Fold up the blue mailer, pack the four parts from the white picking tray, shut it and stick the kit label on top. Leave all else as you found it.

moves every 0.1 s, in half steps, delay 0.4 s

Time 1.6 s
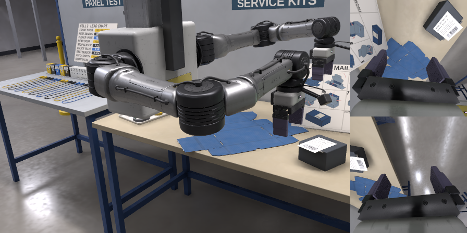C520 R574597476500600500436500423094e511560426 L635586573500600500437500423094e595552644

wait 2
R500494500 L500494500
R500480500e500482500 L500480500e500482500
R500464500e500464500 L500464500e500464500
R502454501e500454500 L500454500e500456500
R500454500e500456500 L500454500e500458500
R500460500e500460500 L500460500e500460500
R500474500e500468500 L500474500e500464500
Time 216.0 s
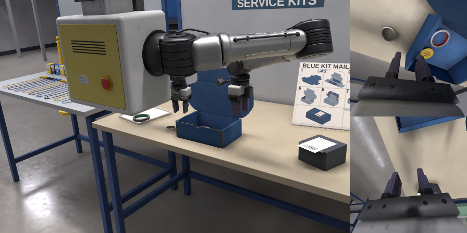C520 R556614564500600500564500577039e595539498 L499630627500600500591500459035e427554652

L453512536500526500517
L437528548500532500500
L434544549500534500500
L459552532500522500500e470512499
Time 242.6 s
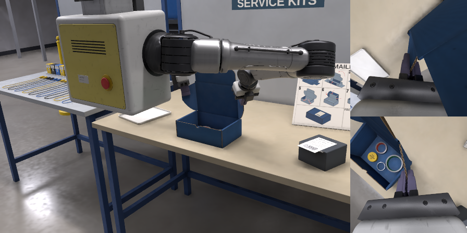C520 R562611591497578563599493512002e595553490 L506614639516598508508506401002e423545654

R473506506508548501500 L507504479501452492500
R475508506508548501500 L509504480500452491500
R475508506510546502500e475544555 L510506483500454489500e519514493
R474512504515542500500e471544550 L508508482505456485500e518516495
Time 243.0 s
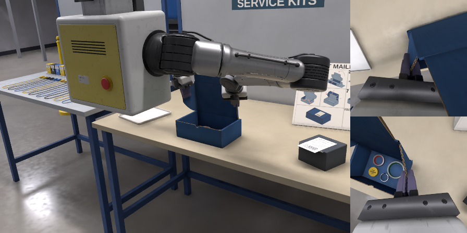C520 R556612590521574564597495475002e593563494 L507615634518597515545505411002e424548654

R475520497521534492500e468552536 L503516479514464480500
R475528491529524485500e469556519 L495522478522476475500
R478538481532510477500e475552497 L486530478531490475500
R483542475533498471500e479548484 L483534479536502473500
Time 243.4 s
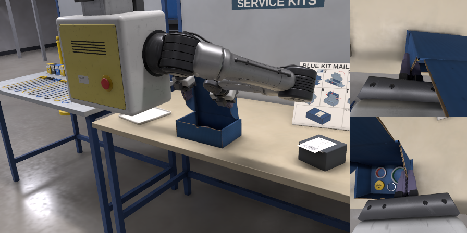C520 R550613591542569559581499442002e589573505 L509616630519596522574501432002e427551653

R487544475532494468500e480544480 L485534484540506474500
R488544477531494470500e481538485 L486534487538508478500
R491536485522494475500 L490526493530506483500
R493526490514496484500 L494518495518502489500
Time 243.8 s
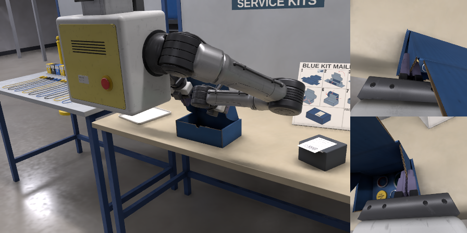C520 R546619589559547566573504432002e582584509 L507621625533584542582496443002e428558652

R496514494505498494500 L498508499509500495500
hold
R498504499
hold
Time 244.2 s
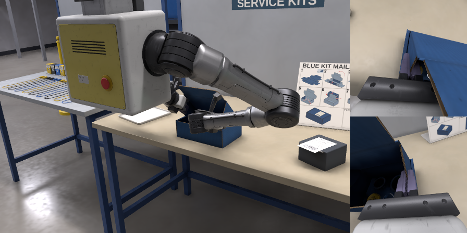C520 R544627585563520575577502436002e579592506 L504627622548565559579498438002e428567649

L500500500502500501524
hold
hold
hold
L500500500
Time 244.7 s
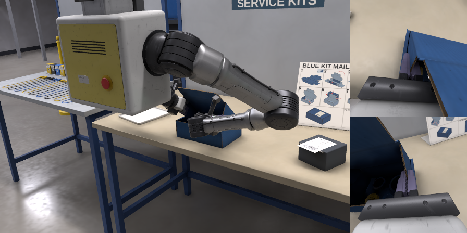C520 R543627585563517576577501436002e578593506 L504628622549563560578498438002e428569649

hold
L497498497
L487484485
L474470471499500502500
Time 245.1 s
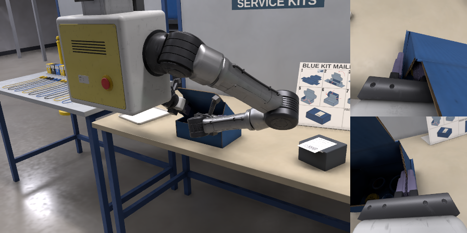C520 R543627585563517576577501436002e578593506 L504628622549563560578499438026e428569649

L465460467500504504500e492482507
L460456473500512509500e484470510
L461468500500524515500e461448518
R500504500499500502500 L464482527500534524504e437432522
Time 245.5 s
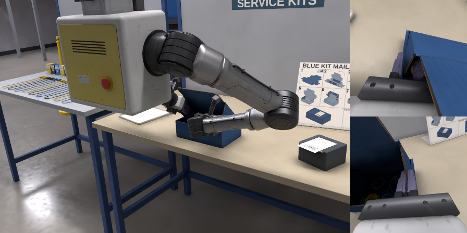C520 R543627585563517576577501436002e578593506 L502625620549563561578499438026e428569649

R500504500 L467482544500548535500e424412518
L467478544499558541510e424396512
L477468531501562542500
L491458516500562544506e472412498
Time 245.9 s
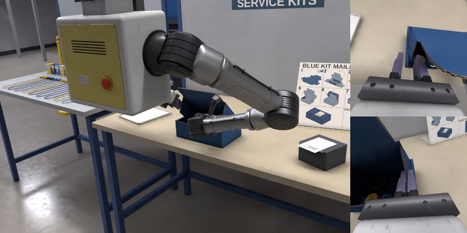C520 R543627585563517576577501436002e578593506 L494618617551567554569505428026e423562651

L501452503500562544500e495412496
L507448494500564544506e519414491
L511444490500564544500e537414486
L513444486500562544508e550416481
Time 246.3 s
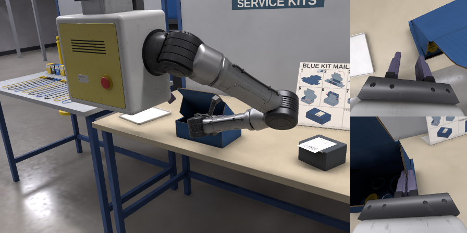C520 R543627585563517576577502436002e578593506 L488612625547582533528522407040e409541654

L521444477505560542500
L532448464508556536506
L547464444512540521500
L559478428518520504505
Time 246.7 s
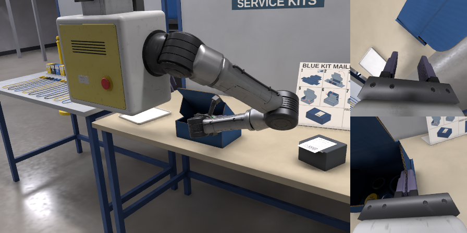C520 R543628585563516576577501436002e578593506 L490600624529595515475522406052e411523653

L565490420519508491500e613474459
L570494422520502485500
L582494436519500482500
L592496452518500484500
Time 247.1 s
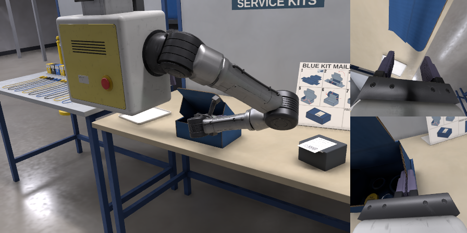C520 R543627585563516576577501436002e578593506 L498591614513598516440521423067e428509647

L601498471517500486500e587504447
L599500485514500489503e572506451
L569510487510500492500
L532522482507500494500
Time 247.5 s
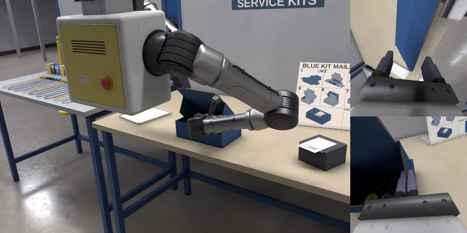C520 R543627585563516576577501436002e578593506 L515589599524592530442538428067e452505637

L503532479
L489536482501500498500
L485544484502500496500
L488554488503500497500
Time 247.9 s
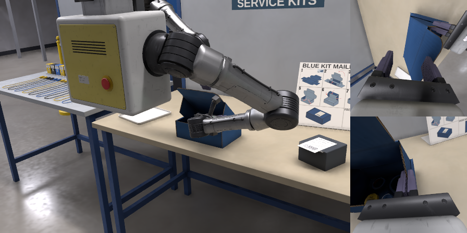C520 R543627585563517576577501436002e578593506 L533591594530587538445549432070e469507627

L495558496506502496500
L502558505507500494500
L508550512508500493500e519532493
L509540515507500494500
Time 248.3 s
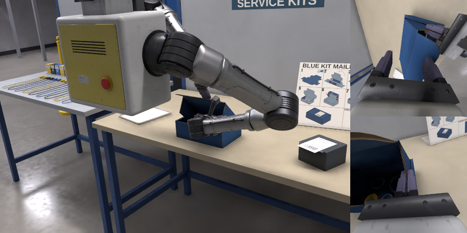C520 R543628585563516576577501436002e578594506 L531599590532586540446551433070e474512625

L507532514506500496500
L502514505
L500508504
hold
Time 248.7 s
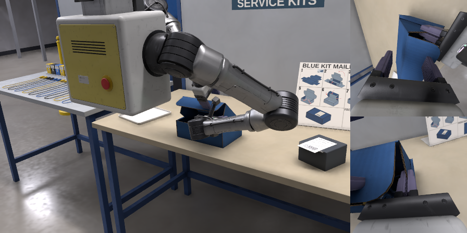C520 R544628585563514576577500436002e578594506 L531609591535583543448555435070e478519623

L500506504
L496496498499498502500
R495498498498500505524 L492484494498498504500
L493474492497500503500
L494472495497500503500
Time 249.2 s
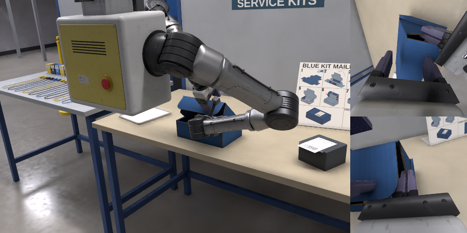C520 R544628585563515576577500436002e578594506 L532611591536582544448557436070e479521623

L495482498497500503500
R497502497
R487496481
R479492464498498499500 L500502500
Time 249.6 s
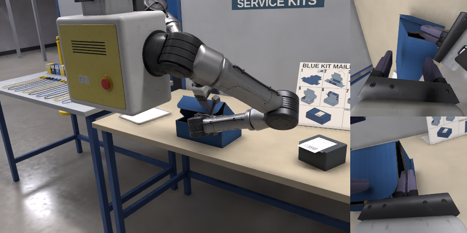C520 R543628585563517576577500436002e578593506 L531607590534584542447554434070e478519624

R494492455488490497500e522478470
R519490454476480496500e542446455
R542490460462468492500e557416438
R550496468452460489495e558398434
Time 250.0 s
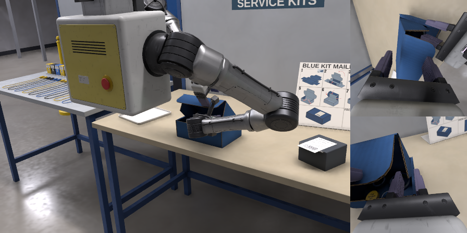C520 R541627582562518576577501436026e578594505 L530605590533585541447553434070e477517624

R544500485445456491500e550390452
R533502500443454490490e536396479
R526504512443454490500e526400505
R522508514443454490487e517416516
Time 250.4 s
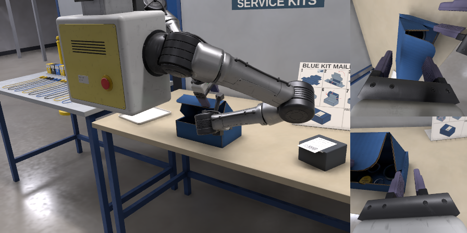C520 R546626573549533581587484454026e585584495 L530605590533585541447553434070e477517624

R520508518443454490500e510424531
R519506517443454490497e503436541
R519504517441454489500e499442552
R519506517441454489493e496452557
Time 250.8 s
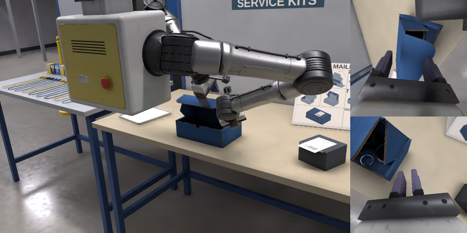C520 R553626573526563573594466496012e594561490 L530605590533585541447553434070e477517624

R515510520443452494500e490466566
R507514523448450503500e486472570
R488520527469458521500e487490558
R471528531489472539500
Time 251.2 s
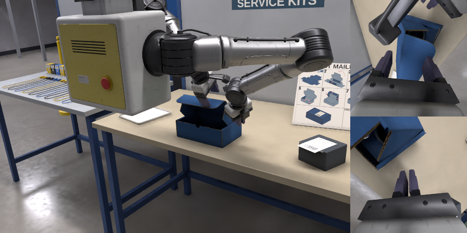C520 R557628577511588546584467543003e595547498 L530605590533585541447553434070e477517624

R467526525503484541500
R472520518509494533500
R483520508505498518500
R490522498
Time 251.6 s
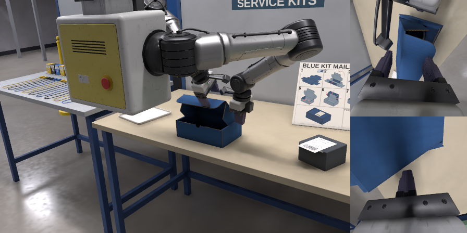C520 R557632582492598520566490575000e593541512 L530605590533585541447553434070e477517624

R494522495
R493524492
R493526490
hold
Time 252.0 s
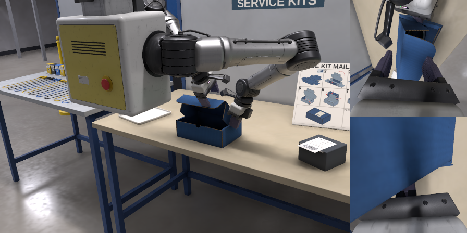C520 R552636586472593522563500578000e592549512 L530605590533585541447553434070e477517624

hold
L495516496503500497500
L494532495506500496500
L493542492507500494500
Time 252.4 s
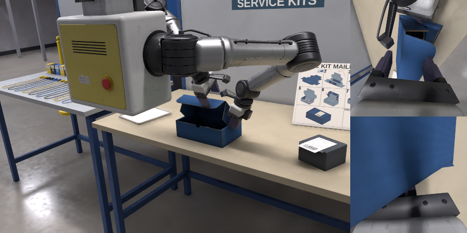C520 R552637586471593524563499578000e592550511 L531605590533585541447553434071e477517624

L495544496507500494500
L499544502e518528490
L504542506499500502500
L509538513490500508500
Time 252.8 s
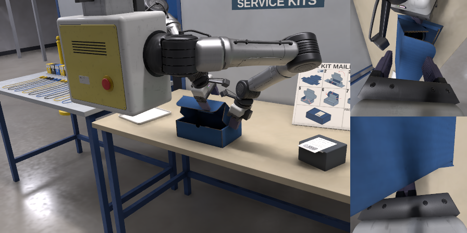C520 R552637586471592525563499578000e592551511 L530610589535583543448555435070e478520623

L511534518483500514500
L514526522478500519500
L514524522478500519500
L513518519482500516500
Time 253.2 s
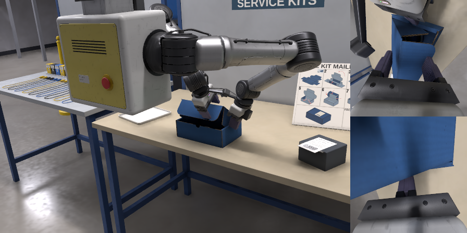C520 R552637586471592525563499578000e592550511 L531619590535583543448556436071e482526622

L507514514487500509500
L503508508494500504500
hold
L498500499500498500500
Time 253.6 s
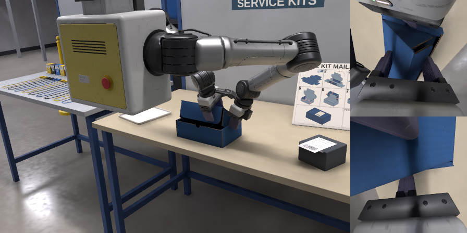C520 R552637586471592525563499578000e592550511 L534624594524593529442538428071e479530626

hold
L498500499500500500500
L498502499
L495512498
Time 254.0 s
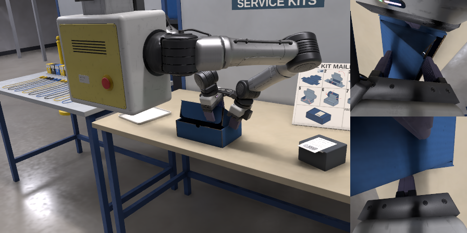C520 R552637586471592525563499578000e592550511 L535626596521595525440533427071e478532627

L490522493500502500505
L485526489492502507500e503510497
L482526485483500514512e499514502
L483522484476500520500e491522511
L482522485473500521512
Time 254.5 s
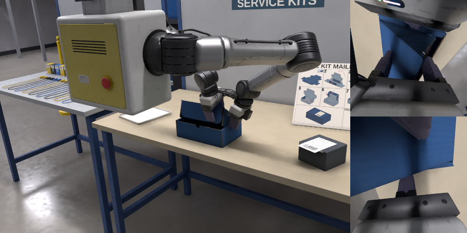C520 R552637586471592525563499578000e592550511 L535626596521595525440532427071e478533628

L484524486476500520500
L486528487478500519500
L489526491485500513500
L492522494492500507500
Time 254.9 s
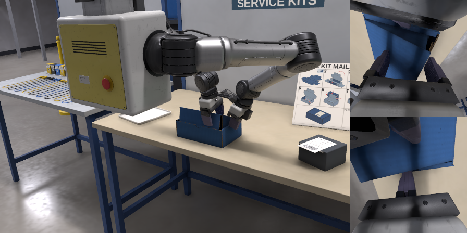C520 R552637586471592524563499578000e592551511 L533630593513598515437520425083e477535628

L492514494
hold
hold
R493508490 L494488495
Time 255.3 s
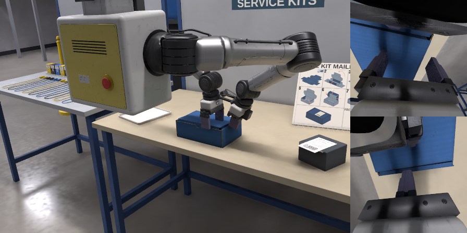C520 R552637586471592524563499578000e592551511 L531635591502600502436502423090e476542630

R493490490 L494470495
R494464493e503470497 L495448498e493458506
R502440501e505456494 L500440500
R504446502 L504448502
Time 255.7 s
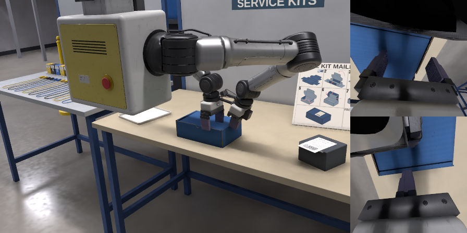C520 R552637586471592524563499578000e592551511 L531636591501600501436501423090e476543630

R501466498 L500466500
R496484498 L499482497
hold
R502500501
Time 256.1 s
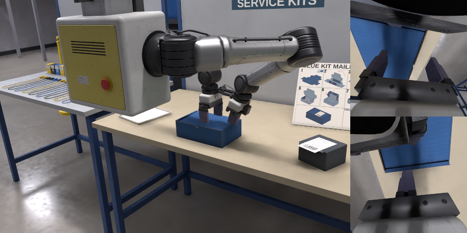C520 R551630585472593523563500578000e593545510 L530626591500600500436500423090e474536631

hold
hold
hold
hold
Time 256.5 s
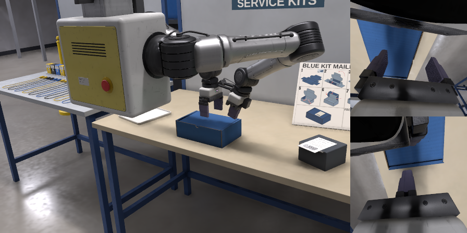C520 R551625585472593522563500578000e593542509 L531621591500600500436500423090e473533631

R499502497
hold
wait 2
B499500499
B493500489
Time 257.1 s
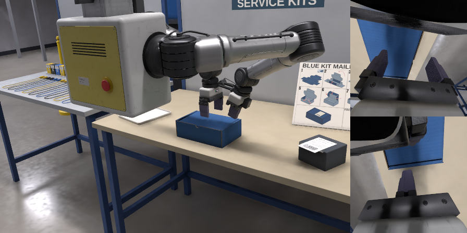C520 R551625585472593522563500578000e593542509 L531621591500600500436500423090e473533631

B484500475
B479500466
B481500470
B490499484
hold
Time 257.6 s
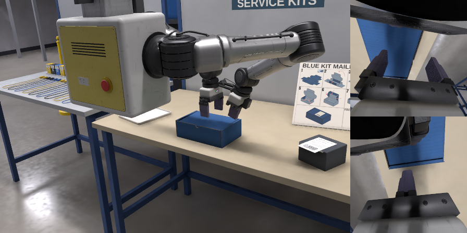C520 R551625583472593523563500577000e593542506 L531621590500600500435500424090e474533630

L505498509
hold
hold
hold
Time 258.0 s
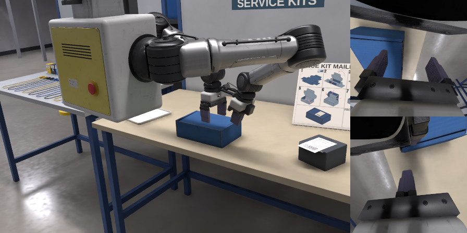C520 R551625567474593525570501572000e587542489 L531622575500600500429500429090e479533622

hold
hold
hold
R512500488504504491510 L498500514501500498493
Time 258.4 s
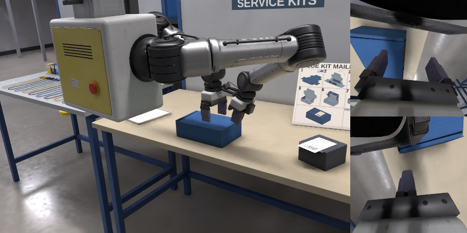C520 R552625569474593525569500572000e587542490 L532622577500600500429500429090e479534623

R528500473509508480508 L498498534503498499480
R545498454515512467500 L496498553503498499500
R558496440520516456511 L496498562503498497467
R564494430525518450500e502536389 L494496567504496495500e481498518
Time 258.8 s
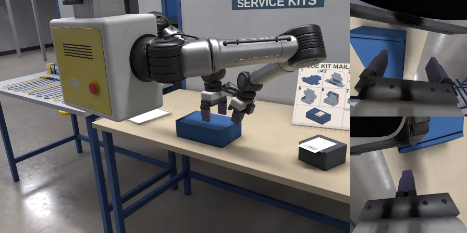C520 R552625569474593525569500572000e587542490 L532622577500600500429500429090e479534623

R570492426527520444510e493554379 L494496567504496495468e469492525
R574490424528522442500e485546388 L493498569503496497500e466494526
R573488425527522444516 L495498570503498497473e467496525
R573488425525522443500 L496496568504498495500e468496523
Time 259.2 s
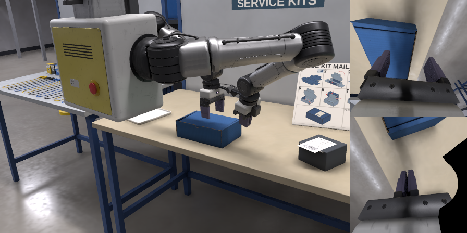C520 R561625560499593536573476564006e588540478 L531621587502600502430503428076e474533627

R572488423526522442504 L496496568504496495478e469496521
R571488420528522442500 L493498569503496497500e472498518
R568490421527522444504 L493498569503496497485
R560510430522520451500 L496496566504496495500
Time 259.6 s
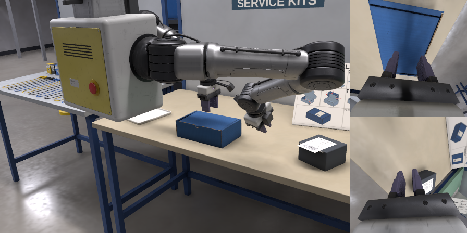C520 R576622543541576550563436545022e585550453 L530620603504600505432507427040e467532633

R547534444518514460500 L496496562503498497491
R527544470511508476500 L497498551503498497500
R509542491 L498498534
R500526500 L499500517
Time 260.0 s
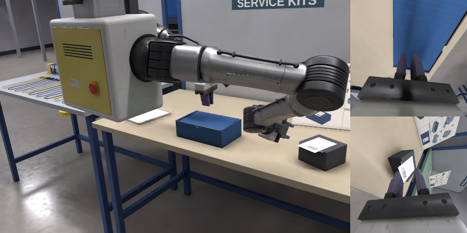C520 R592620526575540552535409520030e579556437 L529620618507599508435510425009e460531637

R500510500498500499500 L500500504
hold
hold
hold
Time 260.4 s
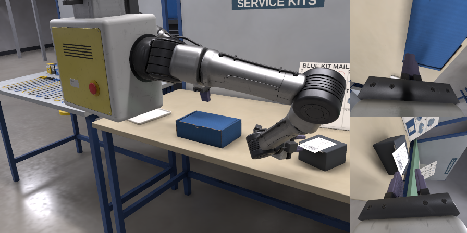C520 R598628518585521549518402510030e579563439 L528619629509599510436514424000e455532640

hold
hold
R499498502
hold
hold
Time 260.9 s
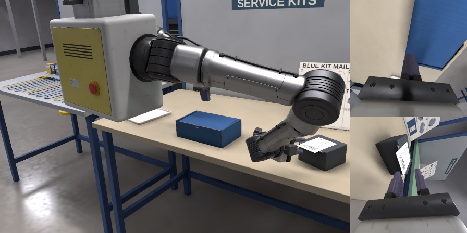C520 R598629518585521549518402510030e579563439 L528619629509599510436514424000e455532640

hold
R514518508e506506520
R527536519500500500497e510514535
R535534525e510512535
R539524526
R538516522
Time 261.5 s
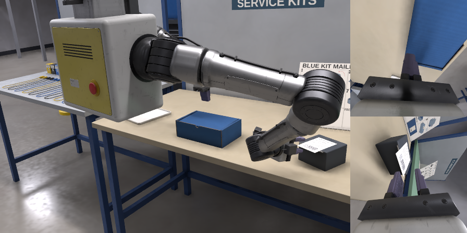C520 R598629518585521549518402510030e579563439 L528619629509599510436514424000e455532640

R532510517500500500497
R517504510
hold
R500500500
